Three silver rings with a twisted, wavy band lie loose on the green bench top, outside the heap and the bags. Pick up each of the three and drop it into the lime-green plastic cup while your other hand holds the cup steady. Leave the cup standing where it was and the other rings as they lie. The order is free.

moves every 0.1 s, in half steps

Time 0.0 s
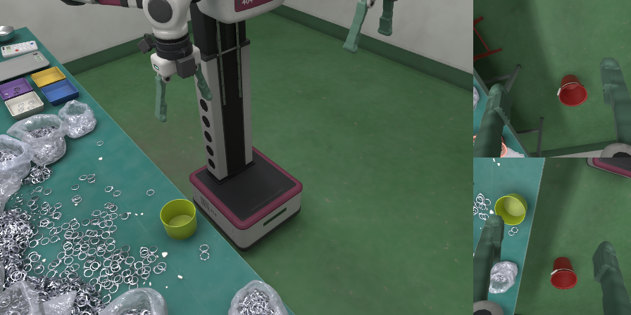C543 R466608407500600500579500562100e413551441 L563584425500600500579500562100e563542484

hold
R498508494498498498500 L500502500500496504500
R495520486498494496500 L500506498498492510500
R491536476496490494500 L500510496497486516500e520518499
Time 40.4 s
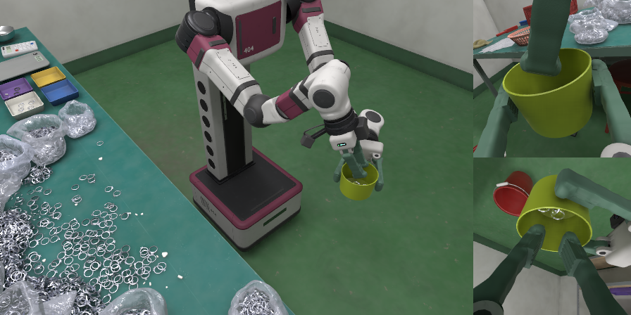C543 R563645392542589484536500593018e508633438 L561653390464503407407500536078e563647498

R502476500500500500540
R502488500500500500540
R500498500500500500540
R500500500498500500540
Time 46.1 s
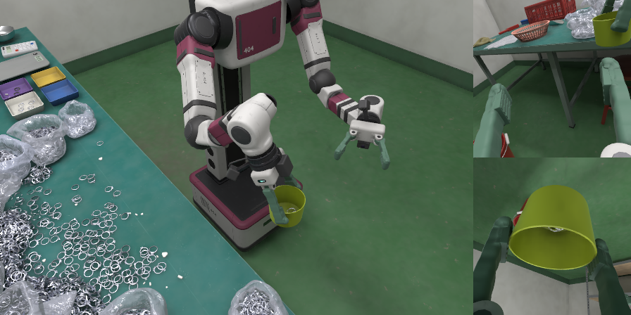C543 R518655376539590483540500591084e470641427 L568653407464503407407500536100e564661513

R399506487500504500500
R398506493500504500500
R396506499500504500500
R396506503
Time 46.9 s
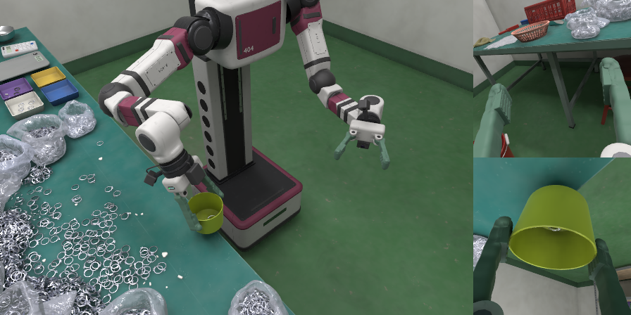C543 R472658376538591481546500589084e418620436 L568653407464503407407500536100e564661513

R404508509500502500500
R424514506
R456524502
R482528501
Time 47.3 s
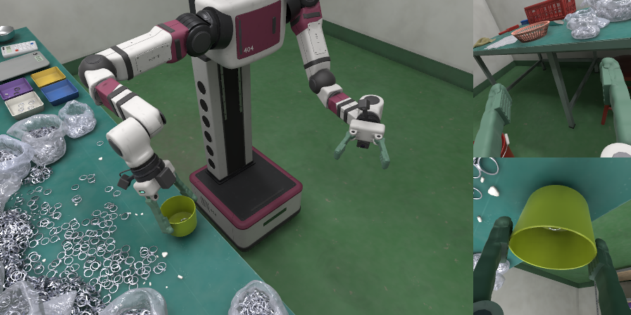C543 R458662377538590481546500589084e409604443 L568653407464503407407500536100e564661513

R496524500
R500514500500502500500
R500504500
hold
hold
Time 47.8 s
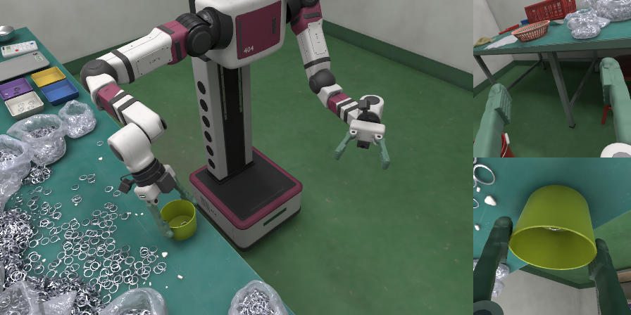C543 R458665377538590480547500588084e409608443 L568653407464503407407500536100e564661513

R500500500500500500516
hold
hold
hold
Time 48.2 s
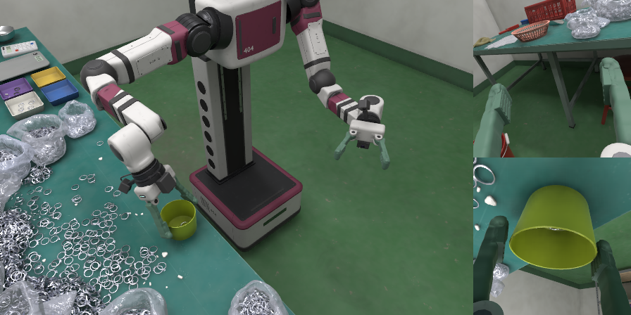C543 R458665377538590480547500588096e409608443 L568653407464503407407500536100e564661513

hold
hold
R500496502
R496480502
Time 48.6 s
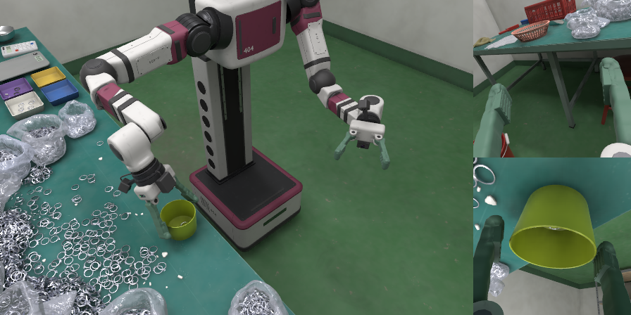C543 R458664377538590480547500588100e409607443 L568653407464503407407500536100e564661513

R494458504
R490432506504500500500
R488414509508500502500
R492422508508500502500
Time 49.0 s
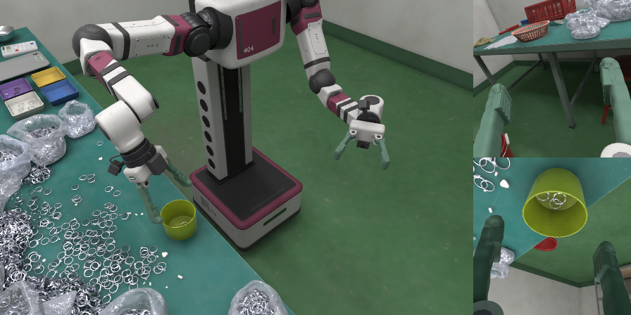C543 R456649378537591483547497588100e412586443 L568653407464503407407500536100e564661513

R496444506508498500500
R496472504
hold
R498500500
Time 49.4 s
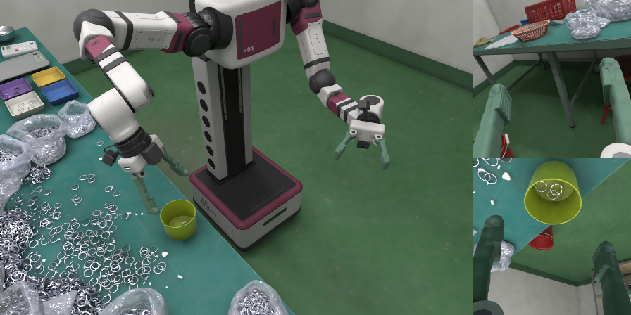C543 R455644379538592486546494588100e415578444 L568653407464503407407500536100e564661513

hold
hold
hold
hold
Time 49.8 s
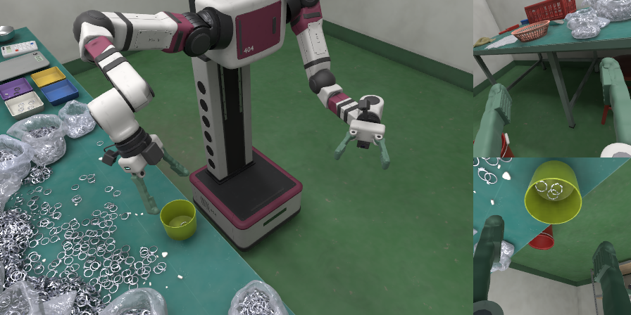C543 R455644379538592486546494588100e415579444 L568653407464503407407500536100e564661513

hold
hold
hold
hold
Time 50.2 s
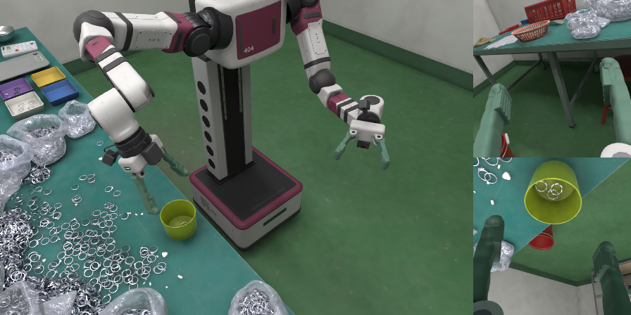C543 R455644379538592486546494588100e415579444 L568653407464503407407500536100e564661513

done
